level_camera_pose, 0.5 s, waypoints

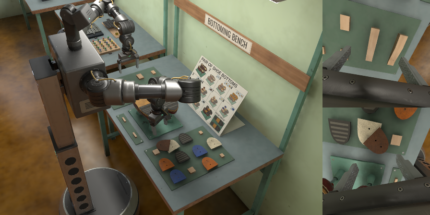R -4 1188 1194, 10 99 0, -62 6 -78, 84. L -206 1123 1665, 0 100 0, -87 0 -49, 108. Base. Camera 1315, 0 66 75, 100 0 0
R499797549510599500438506422084 L449781666500600500413500451108 B500500500

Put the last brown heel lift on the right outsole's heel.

R506815542520597509477514404084
